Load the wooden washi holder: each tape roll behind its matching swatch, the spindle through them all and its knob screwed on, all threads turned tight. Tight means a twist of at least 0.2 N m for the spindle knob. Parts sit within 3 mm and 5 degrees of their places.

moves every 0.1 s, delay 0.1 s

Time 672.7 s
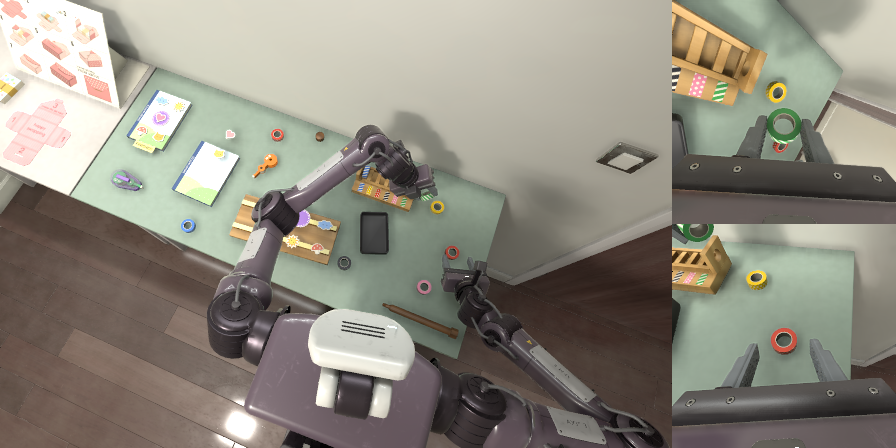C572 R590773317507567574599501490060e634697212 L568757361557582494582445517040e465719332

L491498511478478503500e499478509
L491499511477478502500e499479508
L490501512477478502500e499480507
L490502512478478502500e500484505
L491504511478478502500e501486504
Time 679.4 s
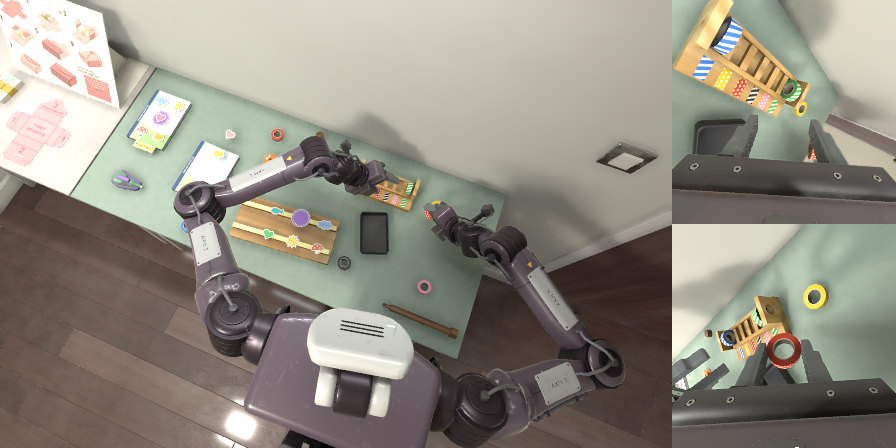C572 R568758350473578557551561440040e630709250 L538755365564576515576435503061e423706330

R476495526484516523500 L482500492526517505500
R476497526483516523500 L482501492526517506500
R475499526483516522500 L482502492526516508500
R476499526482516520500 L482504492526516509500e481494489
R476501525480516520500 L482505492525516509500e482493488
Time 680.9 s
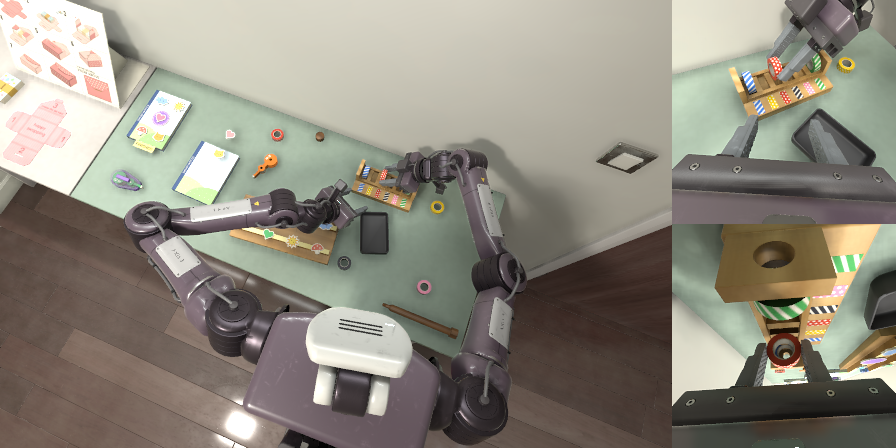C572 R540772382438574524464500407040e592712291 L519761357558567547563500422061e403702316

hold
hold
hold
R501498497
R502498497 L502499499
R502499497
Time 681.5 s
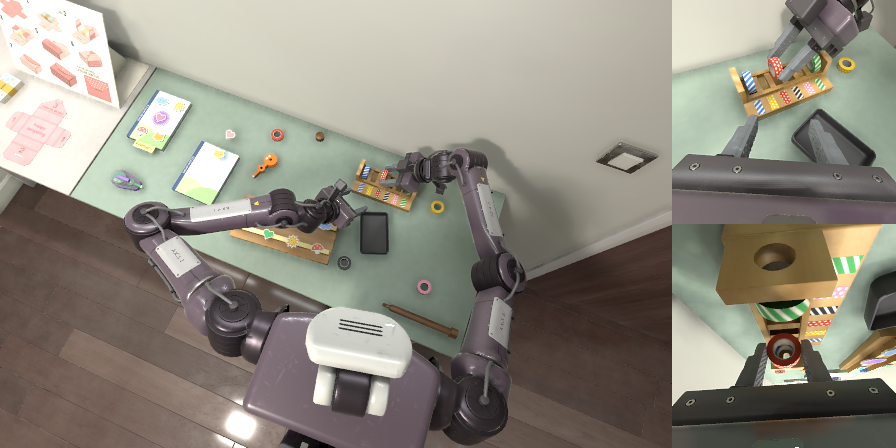C572 R540772381438575524465500406040e593712291 L519761357558567547563500422061e403702316

hold
L501499499
hold
hold
R500500497500501501500
R499502497500502502500
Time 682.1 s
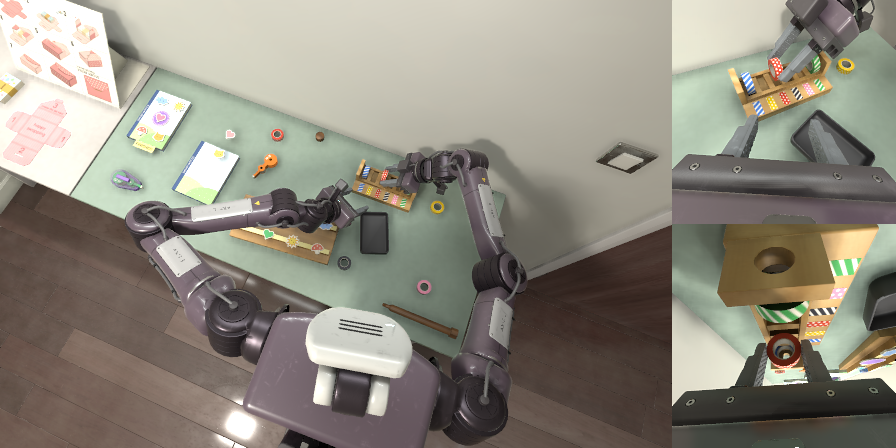C572 R540773381437574524464500407040e593713291 L519761358558567547563500422061e403702316

R500504498
R500505499
R500505498
R500504498
R500502498
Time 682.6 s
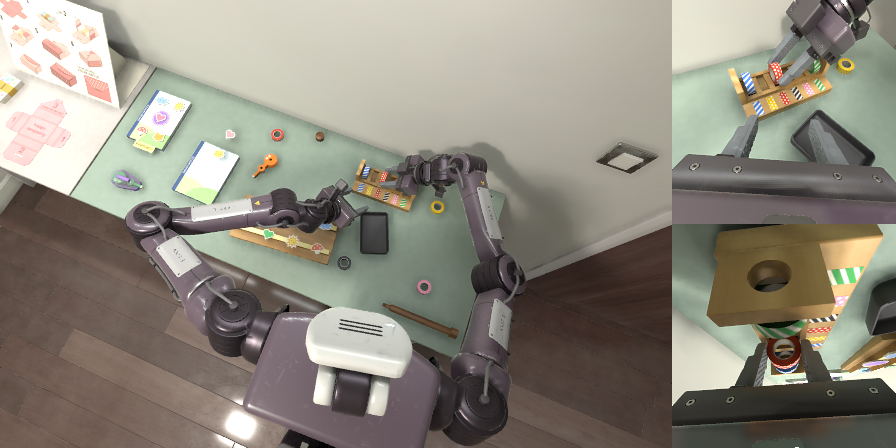C572 R540775381437573525463499407040e593714290 L519761358558567547563500422061e403702316

hold
hold
R501499497500500500513
hold
hold
R500499498
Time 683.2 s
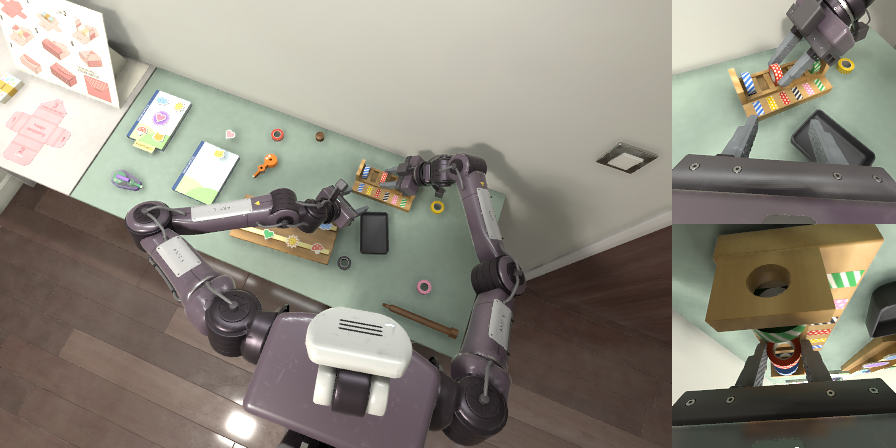C572 R540776381437574525463500407040e593714290 L519761358558567547563500422061e403702316

hold
hold
hold
hold
R500491498501500500508
R500482498
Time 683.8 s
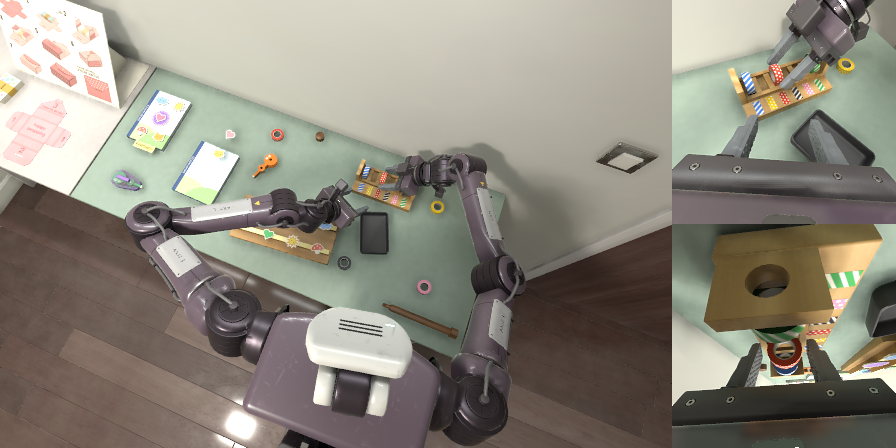C572 R540775381437574525463500407053e593714290 L519761358558567547563500422061e403702316

R501479498500500500500
R501479498
R502479493503497499500
R505479486508493497500
R508481478513488495500
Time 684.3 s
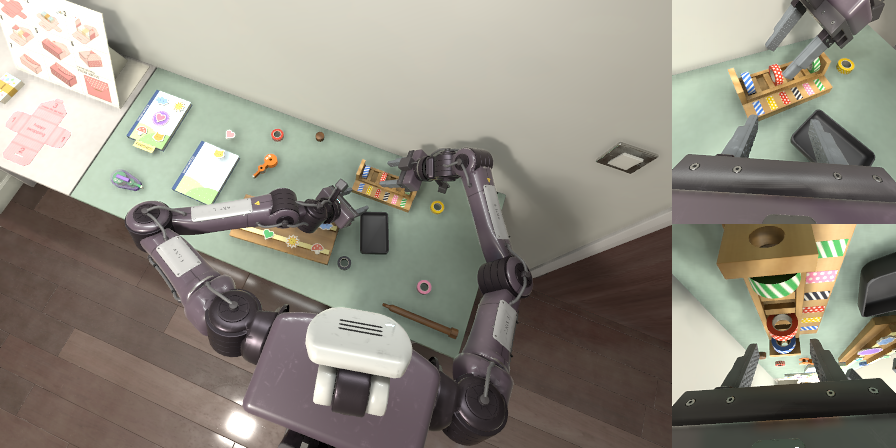C572 R541764379437574526466504406061e599713287 L519761358558567547563500422061e403702316

R511484471518484493500
R513488465520481491500
R513491463522480490500
R513493462522479489500
R513495462522479489500
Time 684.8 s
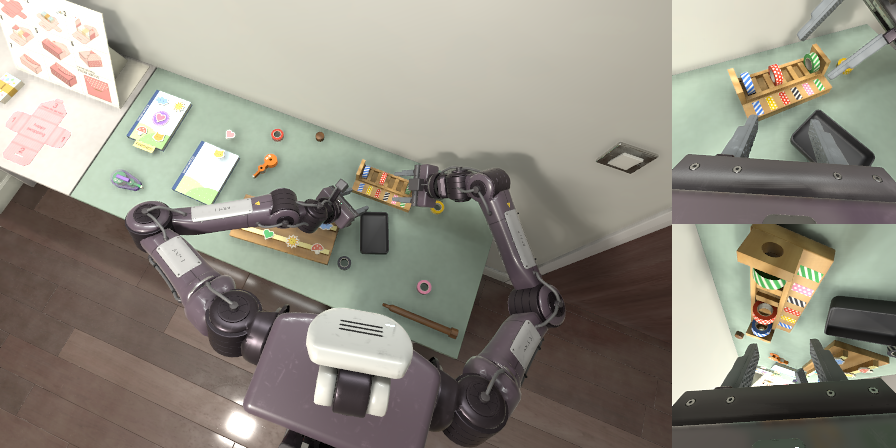C572 R547758362440573532501541409061e617716269 L519761357558567547563500422061e403702316

R513496463522479489500
R513498463522480488500 L502499499
R514499463521480487500 L510495498500499500500
R514501462521480487500 L520491498500497500500
R514502463521479487500 L532490498500495500500
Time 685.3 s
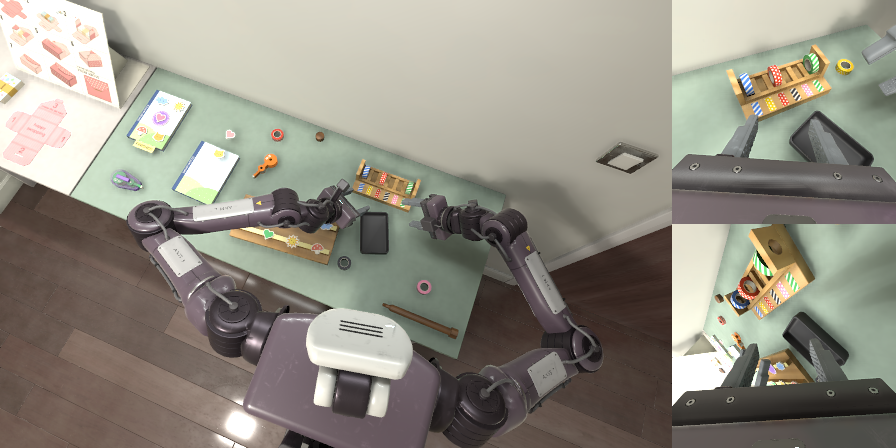C572 R555756342443572540545568441061e630713246 L522759357558567547564500423061e407704320

R514503463521479486500 L541490497500495501500
R513504463521480485500 L549492497500494501500
R513505463520480485500 L554495496500493500500
R513506463520480484500 L556501496501493500500
R513507463520480484500 L555508496501493500500e568511512
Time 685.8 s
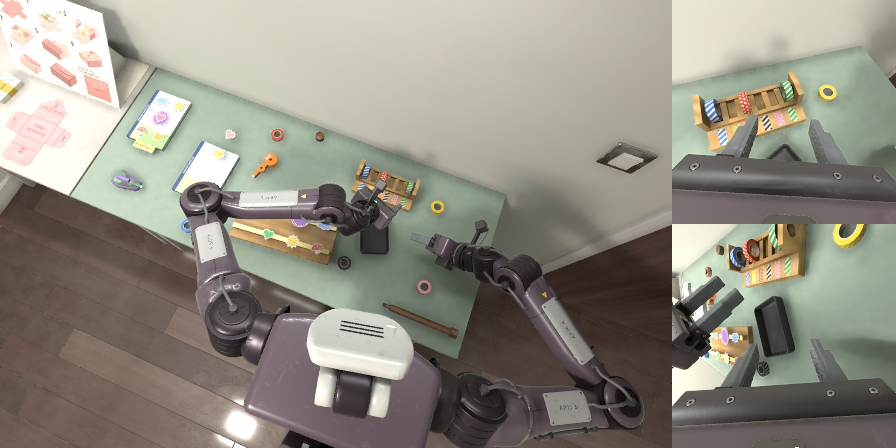C572 R562759322447570547577563492061e635702221 L548756356551567554572500431061e439711334

R513508463520480484500 L552516495500493500500
R512510463520481483500 L548521496500493500500
R512513463519481482500 L539526496500495500500
R512515464518481482500 L528527498500497499500
R510516468517482484500 L518524499500498499500
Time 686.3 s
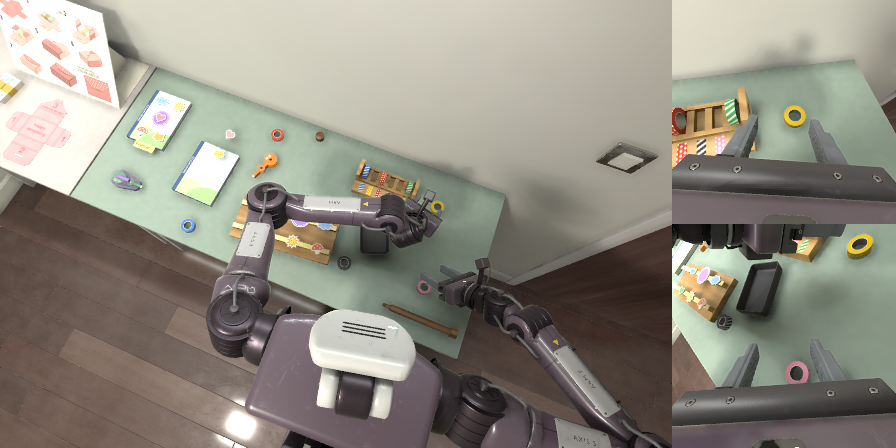C572 R570765302451569554586529541061e632682202 L574767354544567559580501440061e467716333

R508517473515485486500 L510517499500498499500
R507516479511489488500 L504509499
R505513485507492492500
R502507492504496496500
hold
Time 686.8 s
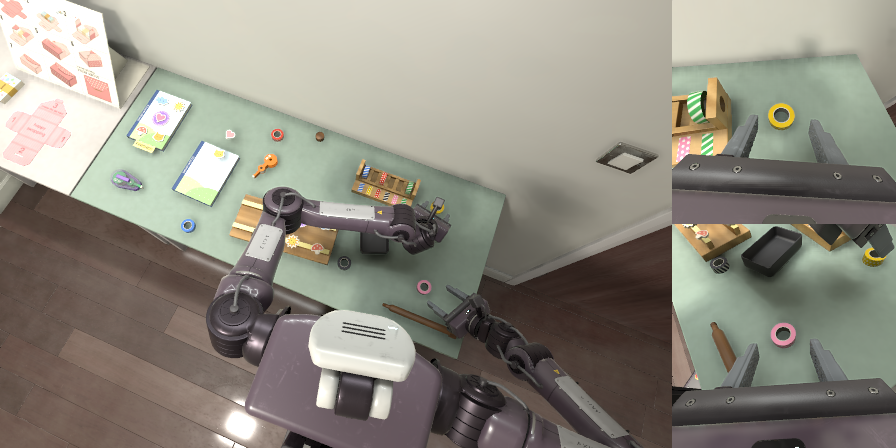C572 R575773290453567558578501563061e630675199 L579773354543567560581500442061e471717332

hold
hold
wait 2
R497499500 L498499500
R497499501 L497500500
hold
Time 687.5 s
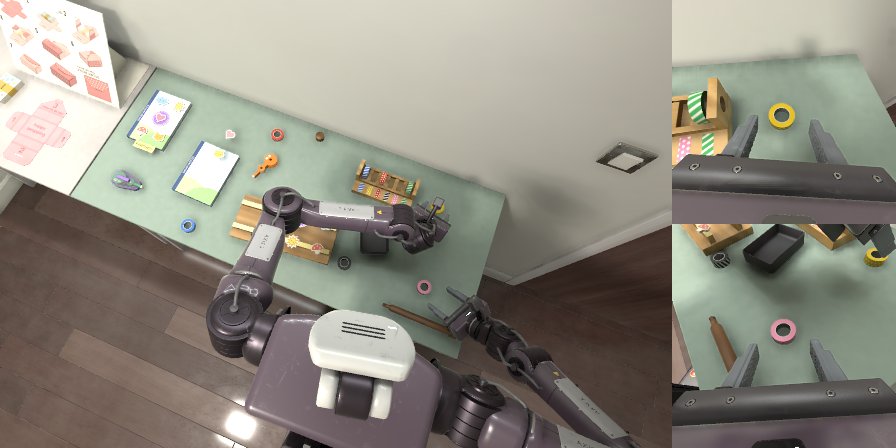C572 R574773290453567558578500563061e630676199 L578773354543567560581500442061e470717332

hold
R498500500 L500500501
R493505506 L504507507
R488510512 L508514513
R486512516 L509516514
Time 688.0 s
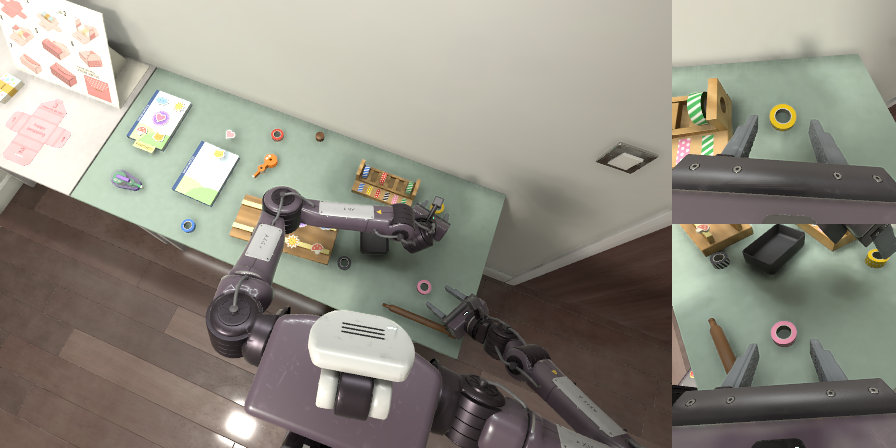C572 R572775292453567558578500563061e632681201 L580776357543567560581500442061e472716332

R486513516 L507514511500501501500
R488511512 L503512506
R492510506 L500510501
R496510501 L498506498
R499509499
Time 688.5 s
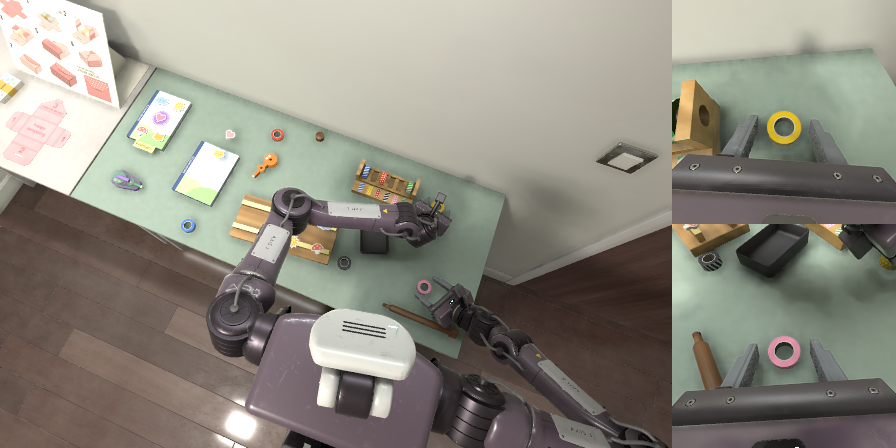C572 R567782299453567558578500563061e634692207 L583783361543567560581501441061e475716331

R500505499
L499499500
hold
hold
R498499500500499499475 L499499500501500499475
hold
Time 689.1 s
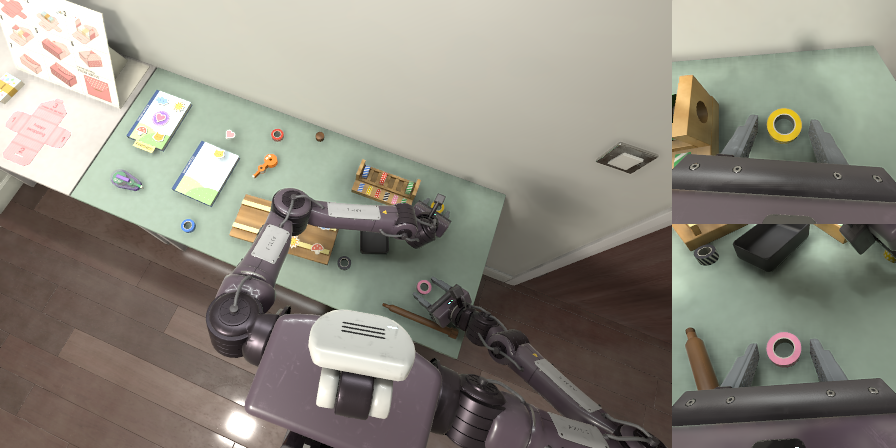C572 R567784299453567558578500563061e634693207 L582784361543567560581501441061e475716331

R499500499500500500500 L499499499500500500500
hold
L499499499
hold
hold
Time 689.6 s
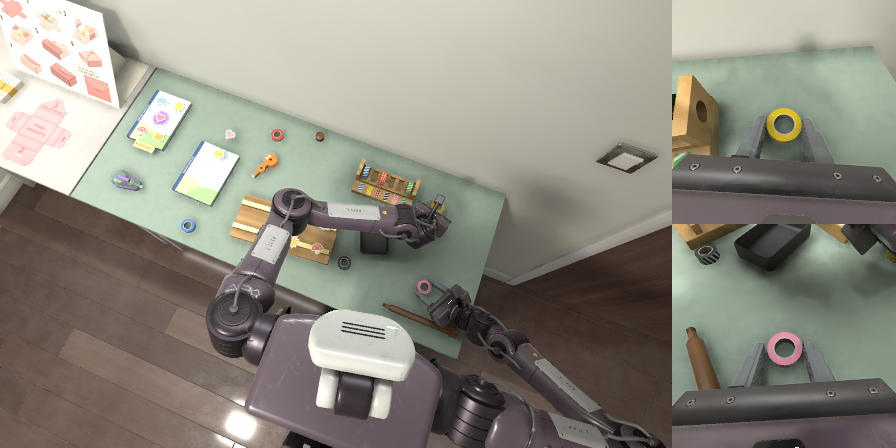C572 R567784299453567558577500563040e634693207 L582784361543567560581501441040e475716331

R499499500
hold
hold
hold
R498488500499501501500 L498488500499499500500
R497476502497503503500 L497475500498498499500
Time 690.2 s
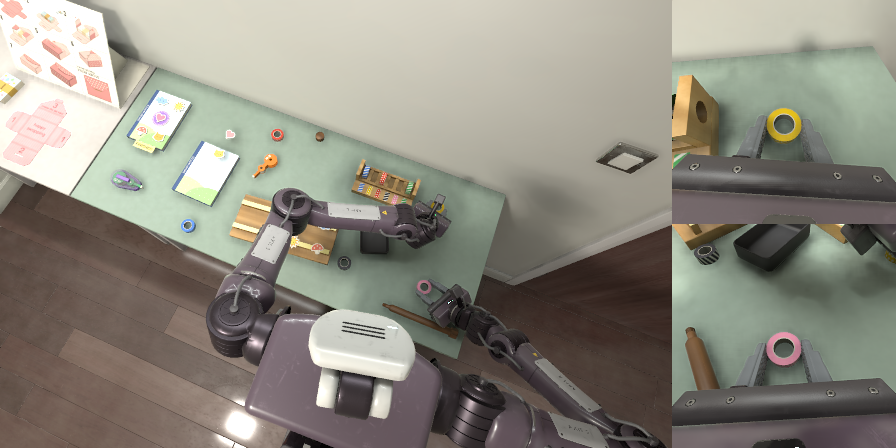C572 R567783299453567557577500563040e634692207 L582783361543567560581501441040e475716331

R495468506493507507500 L494464502495496498500
R492465510489511511500 L490457504492493498500
R491468513485515514500 L484454506486488496500
R490474515483517516500 L479455508480484494500
R489479515482518517500 L476462510478481494500
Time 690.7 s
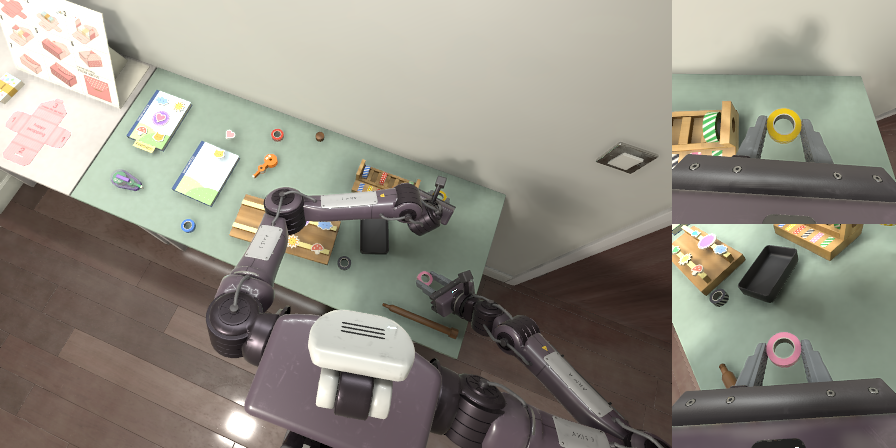C572 R564767304451569554586526544040e634690207 L577762363539575554588486455040e473718331

R489483515482519517500 L475470510477481494500e511488502
R489486515482519516500 L476477509476481494500e501470512
R488488515481519516500e503517525 L475481510476480494500e490457517
R488490516481519515500 L474485510476480494500e484459515
R488492516481519514500 L475488510477481493500e482467511
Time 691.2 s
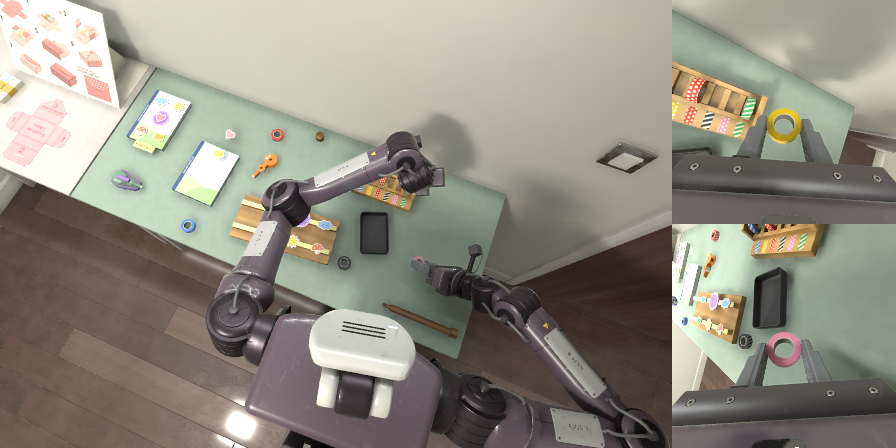C572 R558759313447570547579561498040e635699219 L565748369534589531594465500040e470703336

R489494515481519515500 L476492510477481493500e482477507
R489494514481519514500 L476495510477481493500e485484505
R489494515480519513500 L476498509477481493500e484491503
R489496515480519513500 L476500509477481493500e483491502
R489497515480520513500 L475503510477482493500e484491502
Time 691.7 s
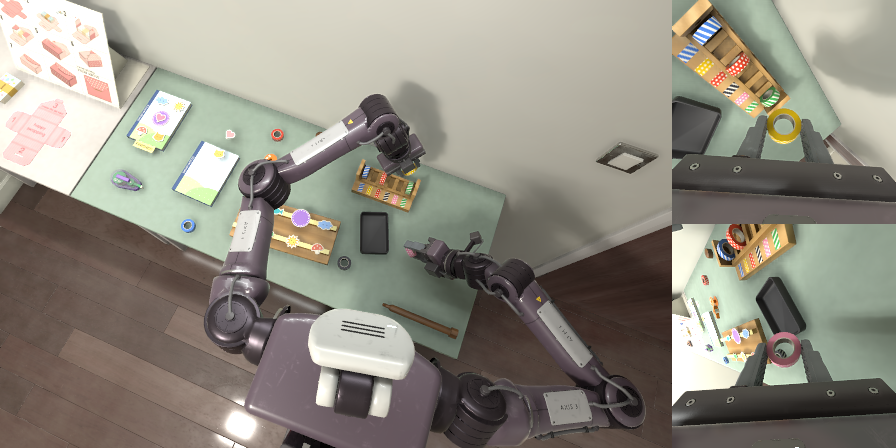C572 R553756322444572540552569449040e634708234 L552745375540592503579464549040e460695339

R489498515480520512500 L475505510477482493500e484492501
R489498515480519512500 L476511509477481493500e484496500
R489499515479519511500 L476515510477481493500e486499499
R489500515479520511500 L476524509478482493500e488506499
R489501514479520510500 L478532508480483493500e491511499
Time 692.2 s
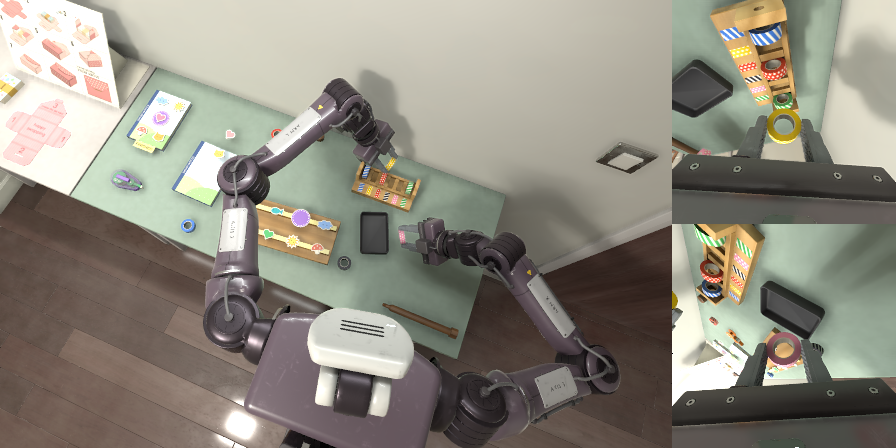C572 R547755330441574533512548413040e629713248 L539751381554582481551486585040e450694339

R490502514479520510500 L485536505486488495500e498516498
R490503514480519509500 L492535502492494498500e508516498
R491504513482517508500 L497531499e513514498
R493503511485515507500 L499523499500499500500e511510499
R494503507488511505500 L500513497
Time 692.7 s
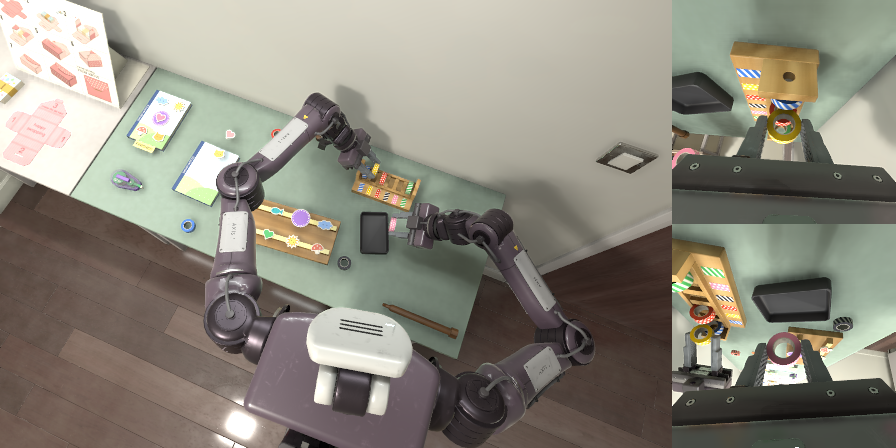C572 R542757339438574526473512404040e623717259 L533770384562574475537500593040e450701338

R496503504492508503500 L499504497
R498501502496504501500
hold
R500499499500500500500
hold
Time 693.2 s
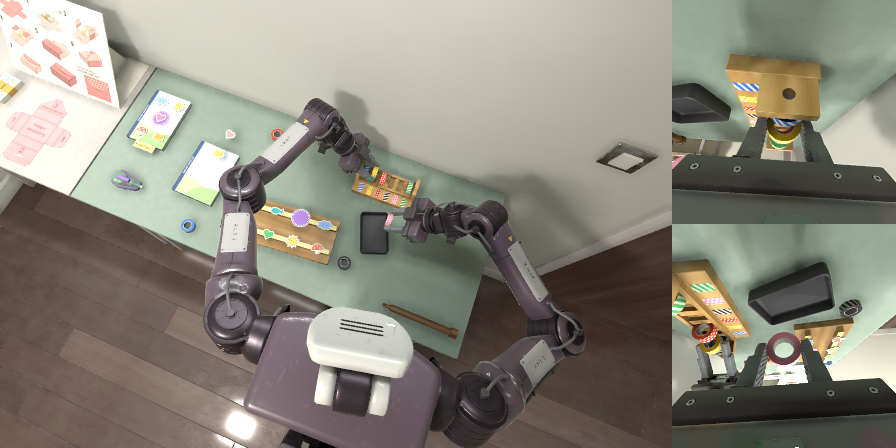C572 R540758341438574525463500407040e621718261 L533772384562574476536500593040e450702338

hold
hold
R500499498 L500499498
R501500498
L500499497
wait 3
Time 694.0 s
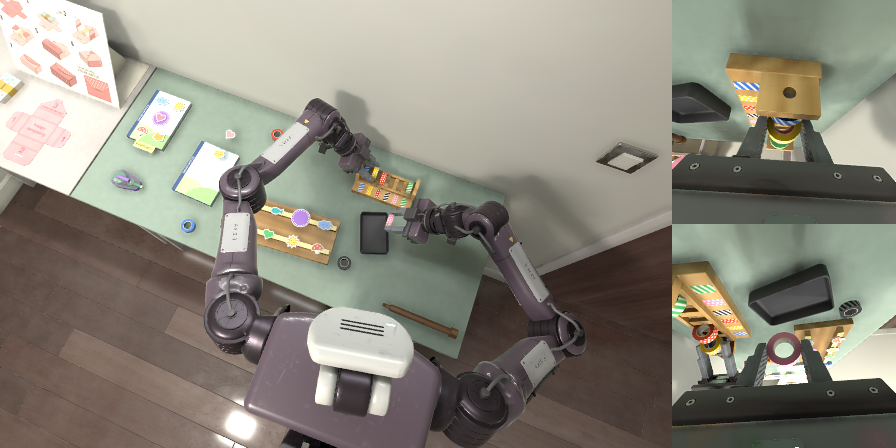C572 R541758340438574525463500407040e622718261 L533772384562574476536500593040e450702338

L500500499
L500502499500501499500
L500503498
L500505498500500500500
L500505498
L500504498
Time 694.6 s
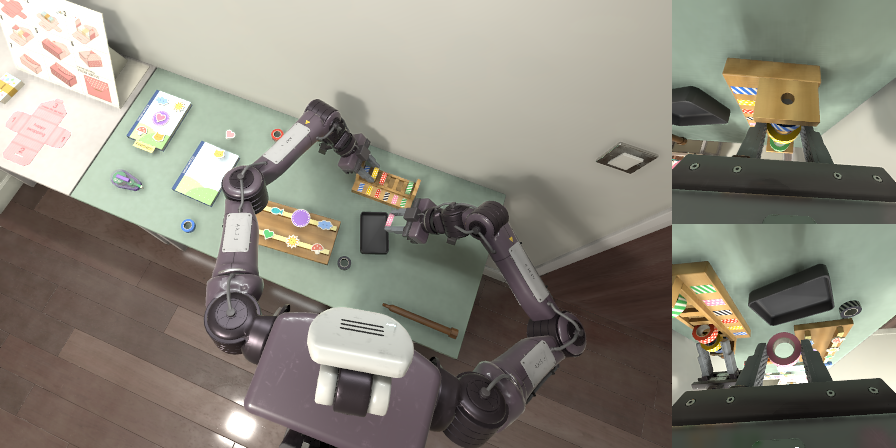C572 R541758340438574525463500407040e622718261 L533775384562574475537500593040e452703338

L500502498
hold
hold
L499499498500500500513
hold
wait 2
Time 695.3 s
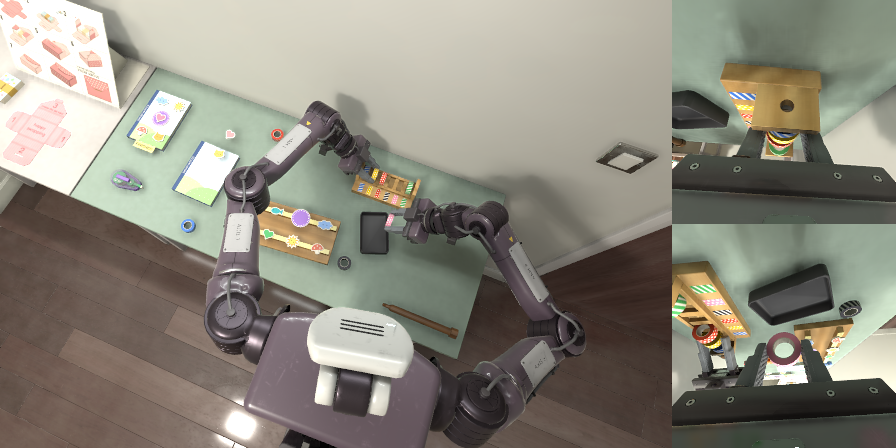C572 R541758340438574525463500407040e622718261 L534776384562574475537500593040e452703338

hold
hold
hold
hold
R503495507 L499491498500500500497
R506492517 L499483498
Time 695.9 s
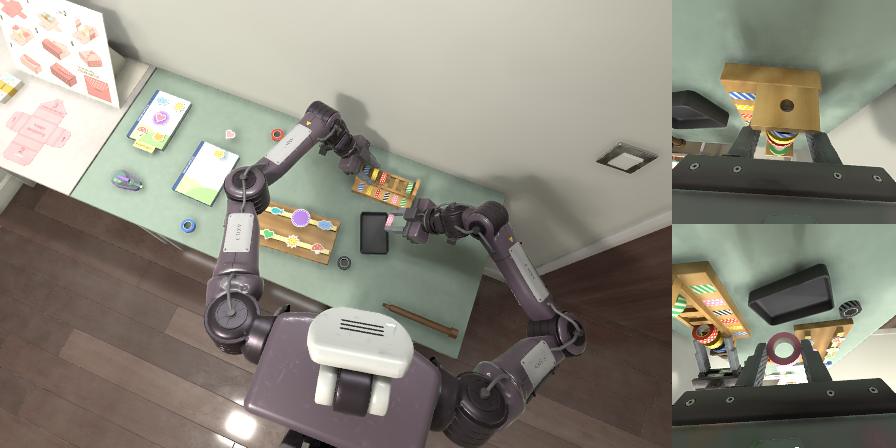C572 R541758341438574525463500407040e621718262 L533775384562574475537500593053e452703338

R509491528 L500479498
R511493535 L499480498501500500500
R515497543 L496479501504501500500
R516502547500501500500e483478533 L492477503509503500500
R516510546e479478534 L487479508516506502500
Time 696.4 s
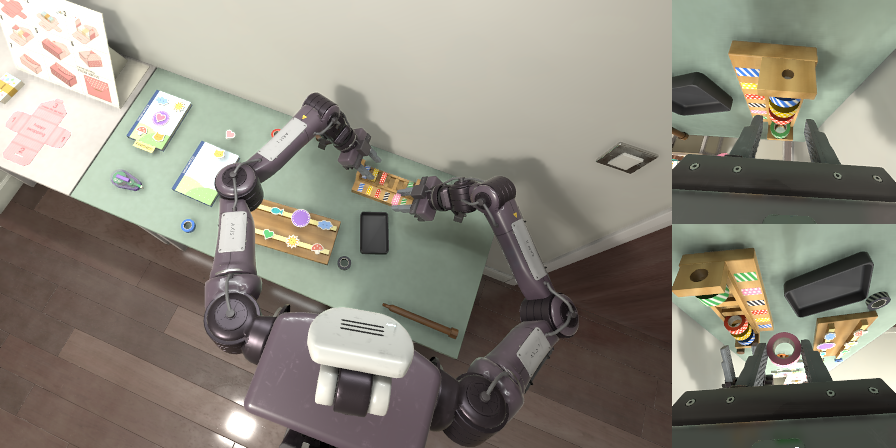C572 R547756360437574524464499407040e615710276 L533764385562575478538496592050e445698338

R515518541e474485531 L481483512522508503500
R509525526 L478486515527510504500
R505527511 L476491516528511506500
R502526502 L477493517528512508500
R501523499 L477496517528512510500
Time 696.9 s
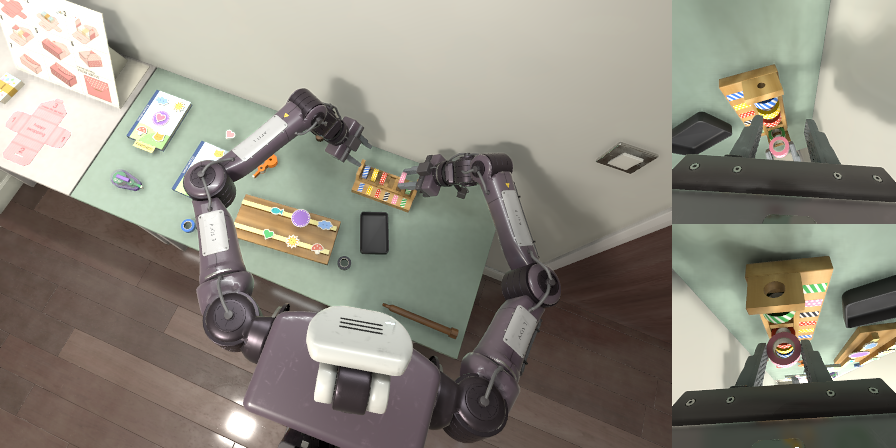C572 R553767376438574525463500407040e606709285 L521757393554584505555461573050e431692335

R500513498 L477499518527512512500
L476502518527512513500
L476503518526513514500
L476505517524512516500e492493497
L476507518524512518500
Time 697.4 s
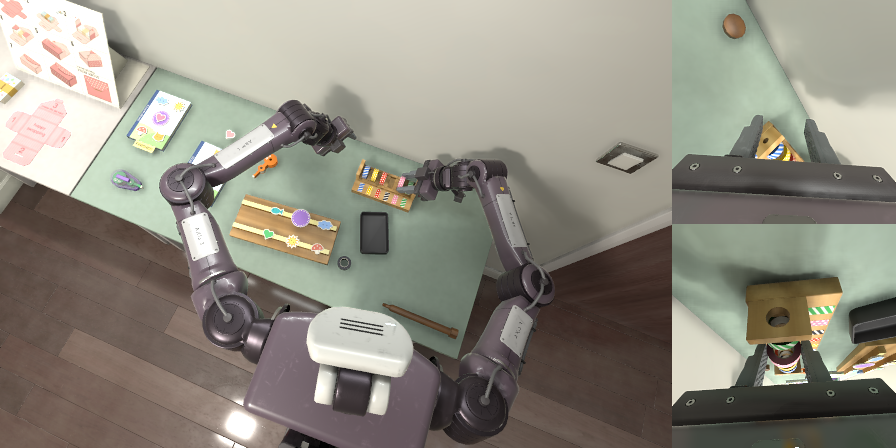C572 R553772376438574525463500407040e605710285 L508758404538585537580450533050e422689332

R500499499 L477509518523511520500
L476512517522510521500
L477515517520510522500
L479519515517509521500
L482519513514507518500
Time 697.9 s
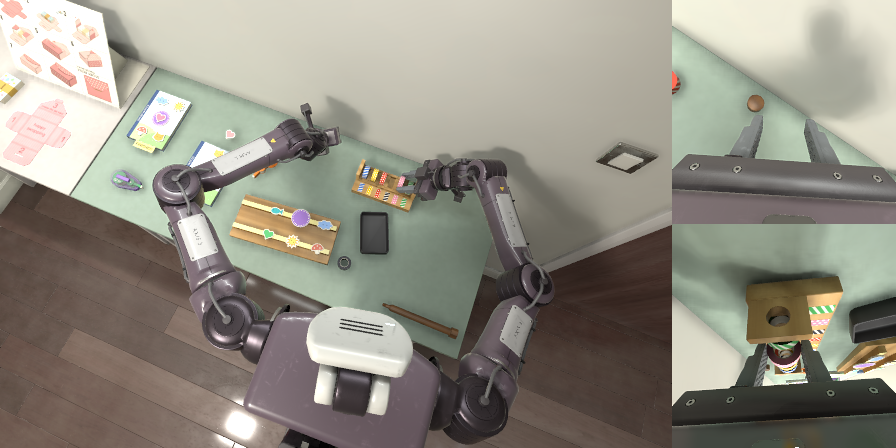C572 R553772376438574525463500407040e605710285 L495765414517575564598479498050e421689332

L486518509511505514500
L491514506508503510500
L496508502504502506500
hold
hold
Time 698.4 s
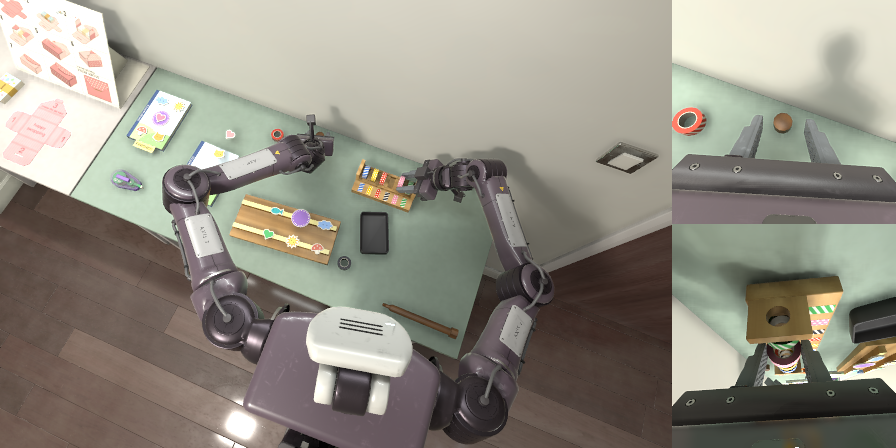C572 R553772376438574525463500407040e605710285 L490773418508567574599500489050e423691332

hold
L500499499
L500500500
R501500498 L501508505
R501501499 L502516510500499500500
R501504499 L501518511
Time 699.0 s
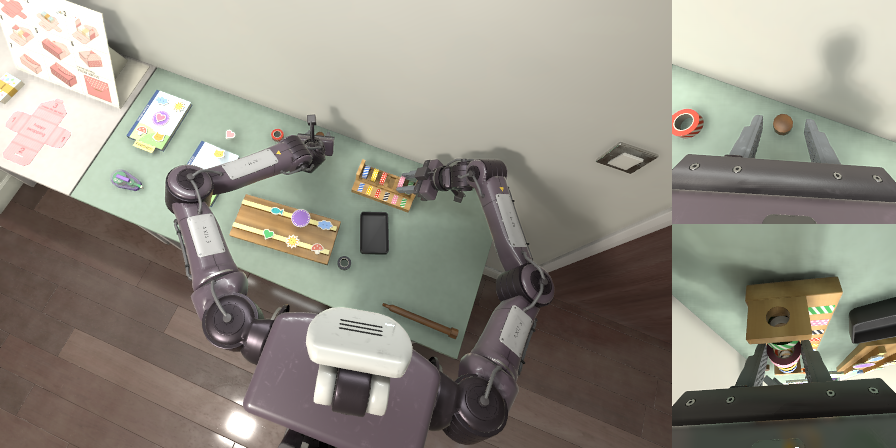C572 R553773376438574525463500407040e605710285 L490776421507567574600500490050e426693333

R500505499 L501515507
R500505498 L501512502e511504504
R500504498 L500510499
R500502498 L500504499
hold
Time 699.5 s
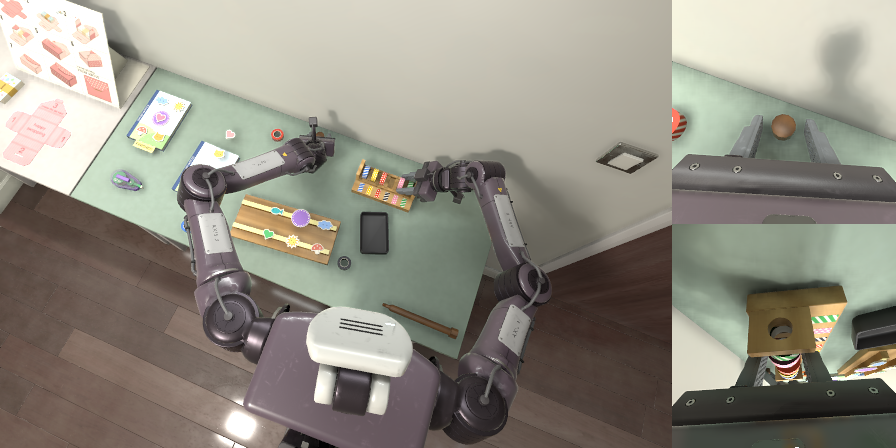C572 R553776376438574525463500407040e604711285 L490783423507567574600500490050e430695335

hold
hold
L500499499
L500499500
L501499500
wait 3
R500499498500499500513 L500499499500500500470
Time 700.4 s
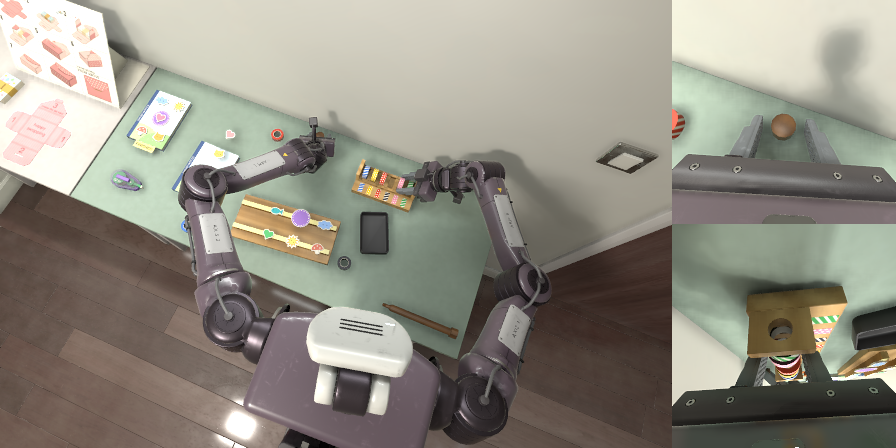C572 R553776376438574525463500407040e604711285 L490783423507567574600500490050e430696335

hold
hold
hold
hold
hold
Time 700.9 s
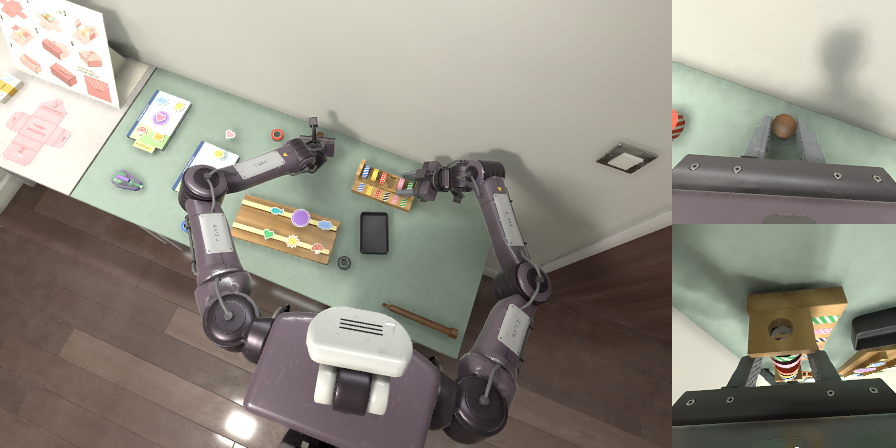C572 R553775376438574524464500407053e603711286 L490783424507567574600500490029e430696335

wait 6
R500499497
hold
hold
hold
R500491498500500500508 L500487497499500499500
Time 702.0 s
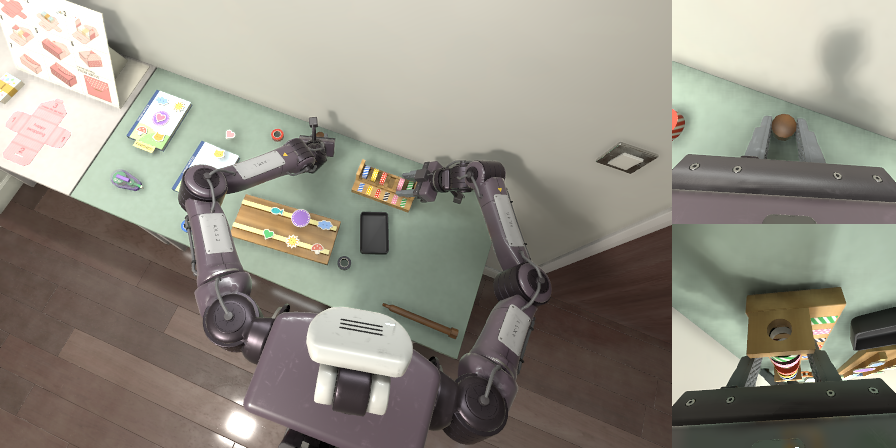C572 R553776376438574524464500407053e604711285 L490783424507567574600500490028e430696335

R500482498 L501474493498499496500
R500478498 L503465484493496491500
R499480497501500499500 L505462474488494485500
R498479494504497499500 L507464466484491481500
R495479490507493498500 L508470461480489479500
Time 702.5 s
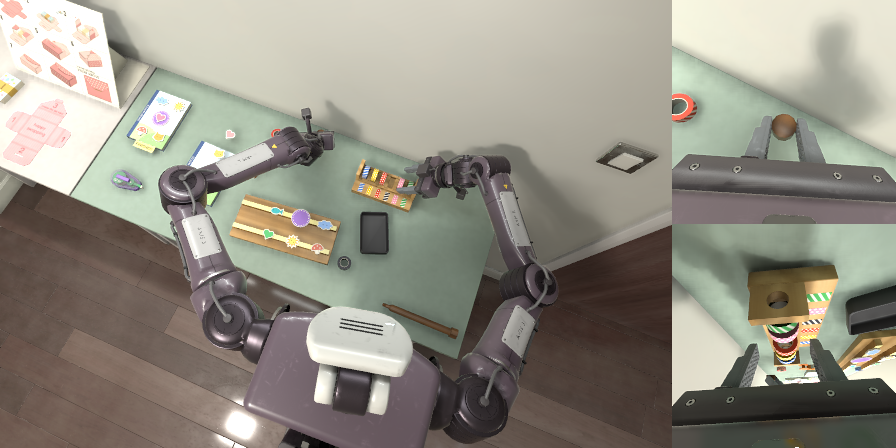C572 R552765375438574525465503406061e607708284 L492766413516576563598478501028e419690330

R492482484513489495500 L509476459478489480500
R488485478518484493500 L509480459477488481500
R486489474520481491500 L509484458476487482500e493494496
R485491474521480490500 L509486458475486483500
R484493473522479490500 L508487458474486485500
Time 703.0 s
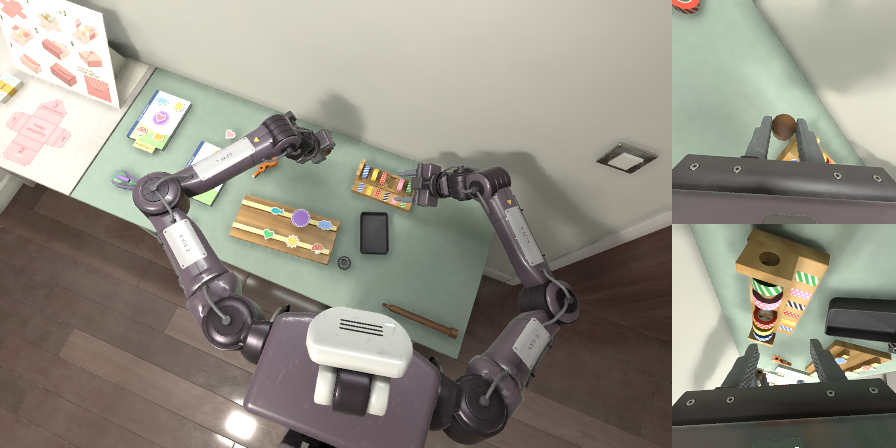C572 R546758364441574531497536407061e617708274 L497756392534588534580454538028e412687326

R484495473522479489500 L509488458473486487500
R485497472522479488500 L509490459473486489500
R485498472521479488500 L509491459472486491500
R485499473521480488500 L509490458471486492500
R484500473521480488500 L509490459471486494500
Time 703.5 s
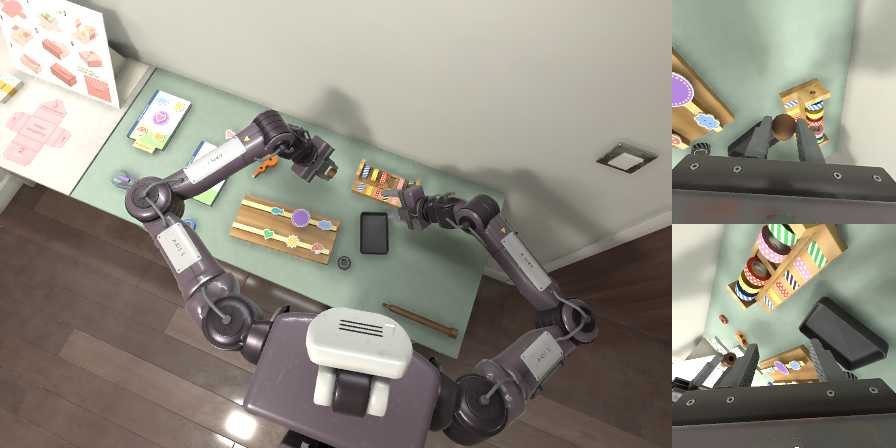C572 R537757349444573539542565437061e624708265 L501750370548588499556470578028e409688324

R484501473521479487500e507496490 L508491459471487496500
R485503473521479486500 L508491459471487498500
R485504473521480486500 L508490459470488499500
R484505473520480485500 L508489459470489501500
R485505474520480485500 L508489464473491502500e504502504
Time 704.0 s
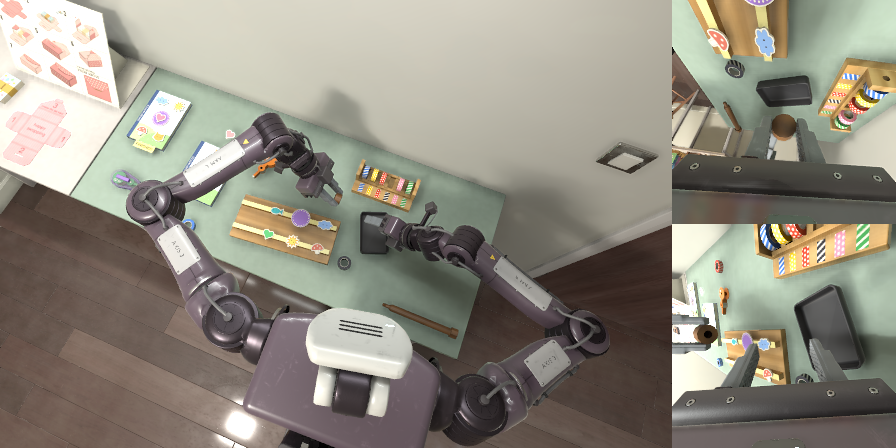C572 R528758335447571546575565487061e627708259 L505745348554576465534518592028e409691324

R485507473520480484500 L507489469477492503500
R485509472520481484500 L505490476483494503500
R484510473520481483500 L503493483488497502500e503496501
R484513473519481483500 L501496491494499501500
R485515474518481483500
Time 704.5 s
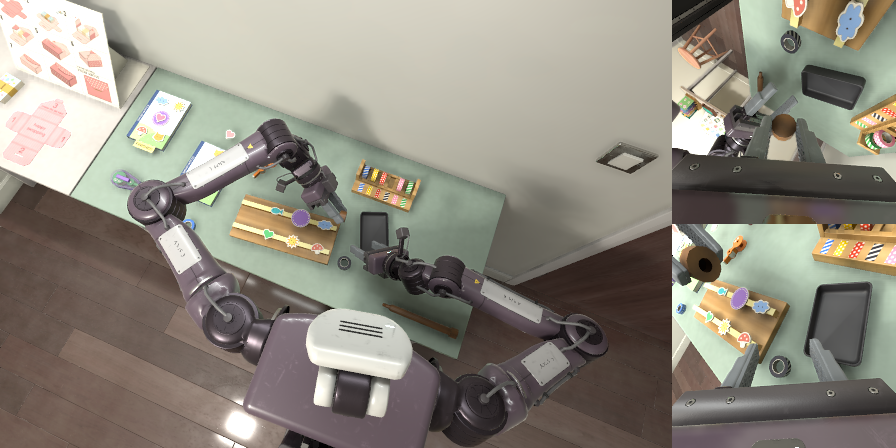C572 R520764321450569553587534537061e626711257 L507741337555566449524545586028e409690324

R487517476517483484500
R488517479515485486500
R491516484511489489500e497508500
R494512488507492492500
R498507494504496496500
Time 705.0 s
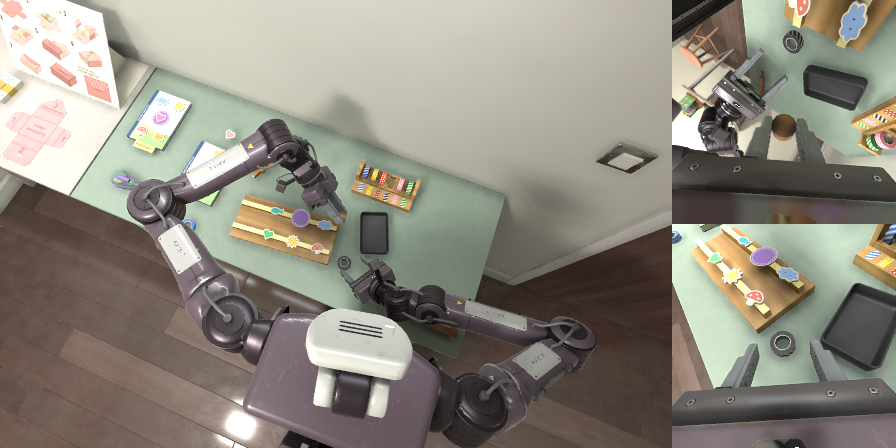C572 R514773311453567557578501562061e625716257 L507741337555566449524545586028e410690324

hold
hold
hold
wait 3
R499500500
hold
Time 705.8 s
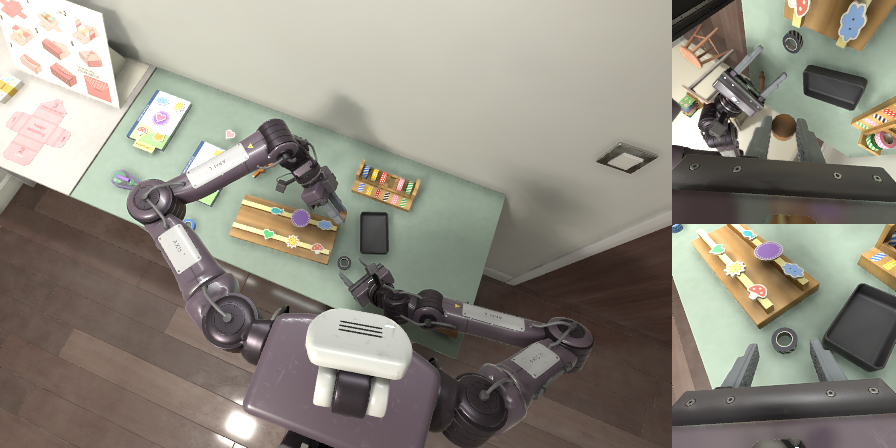C572 R514773311453567558578500563061e624717256 L507741337555566449524545586028e410690324

hold
hold
R495507505500499500500
R490515512
R489517513
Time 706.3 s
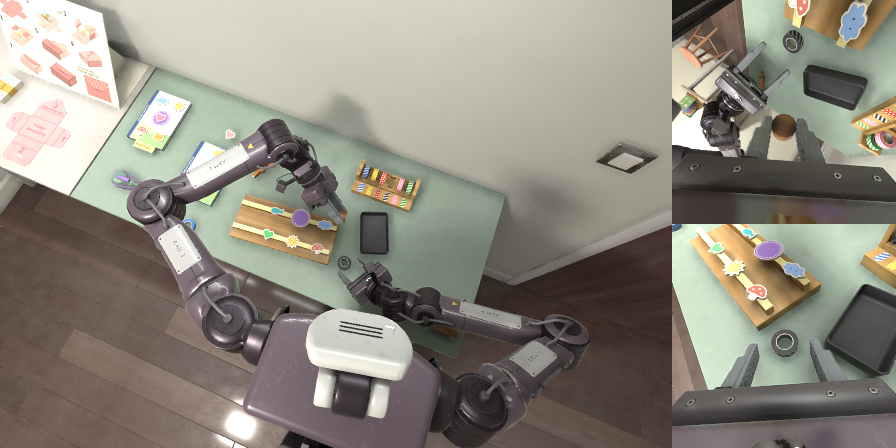C572 R512777314453567557577500563061e622719259 L507741337555567450524545586028e410690324

R492516509
R496514503
R499512499501500500500
R501506499 L501499498
hold
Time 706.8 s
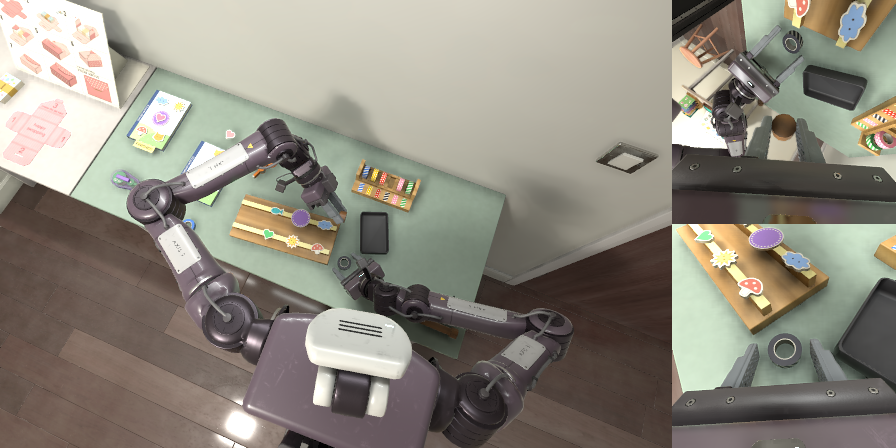C572 R509784316453567558577500563061e619723261 L507741337555566450524545586028e409690324

hold
hold
R500499499500500500475
hold
hold
R501500498
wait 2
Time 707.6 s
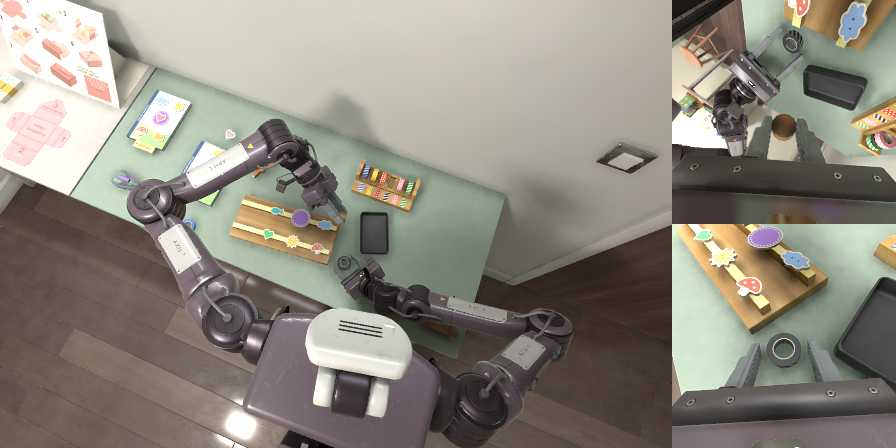C572 R509784316453567558577500563041e619722261 L507741337555566449524545586028e410690324

hold
hold
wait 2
R501488501499501501500 L491504493
R502476503497503503500 L481510487
R506468509492508508500 L472518482
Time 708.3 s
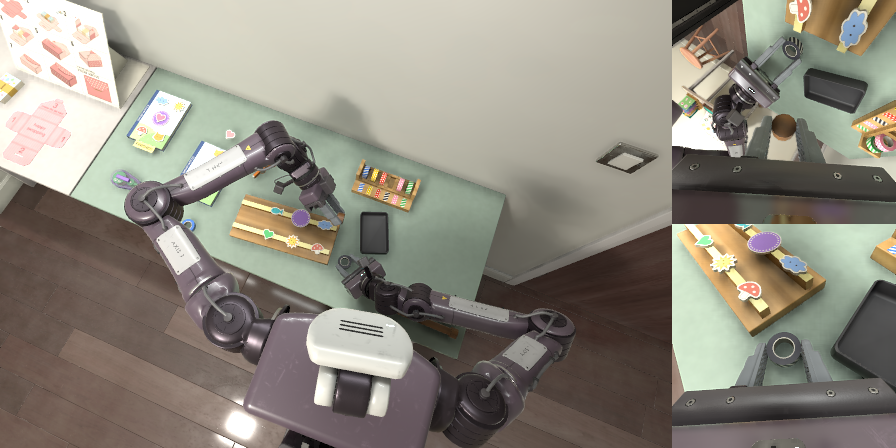C572 R510779317453567557579503562040e620721261 L503743334555566450524545586028e406691321

R510466516487513513500 L466524479
R513470521484516516500 L465527479
R515476523482518517500 L469526481
R516481523481519517500 L477520485
R515484523481519517500 L484513489
